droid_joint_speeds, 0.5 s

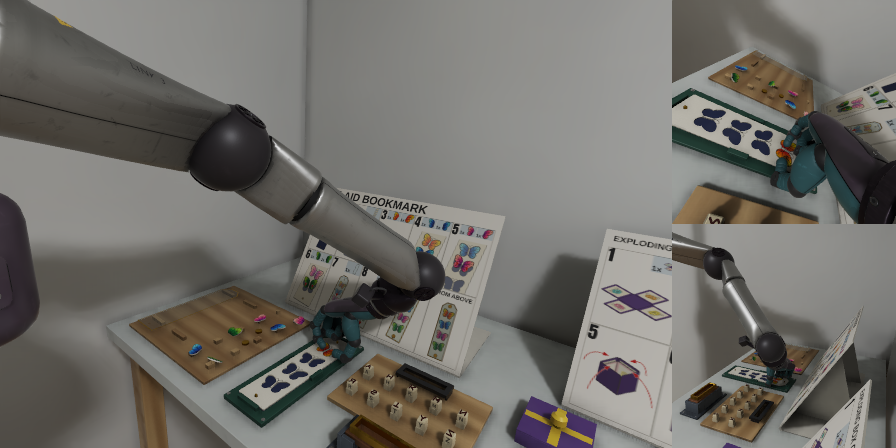R joints 11 107 -57 41 -71 -89 59, 580 -143 9, -14 21 -97, 46 88 12, 10, tips 18 29 106, 17 63 109, 7 44 67, -10 41 60, -22 41 55. Torso joints 872. Base. Camera -6 -306 423, 93 25 -26, 27 -96 4

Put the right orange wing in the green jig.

[-0.10, -0.07, 0.01, 0.17, 0.00, -0.03, -0.09, 0.87, 0.000, 0.000, 0.000, 0.000, 0.000, 0.000, 0.000, 0.000, 0.000, 0.000, 0.000, 0.000, 0.000, 0.000, 0.000, 0.000, 0.000, 0.000, 0.000]
